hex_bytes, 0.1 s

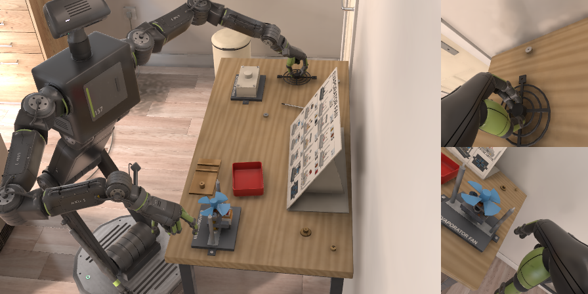R -213 1212 1056, 9 100 -1, 99 -9 -8, 96, tips 15 -12 123, 23 106 124, 6 106 125, -10 40 66, -22 39 60. L 222 1299 1934, 0 100 0, -95 0 -32, 18, tips 15 -30 124, 24 -64 125, 6 -63 125, -10 -42 56, -22 -42 51. Base. Camera 2193, -4 65 76, 100 7 0

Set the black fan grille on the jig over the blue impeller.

80080080080080080000080080080080080080080080080080080080080080080089288079B8007FE81BF69800800800800800800800800800800800800800800800800800800
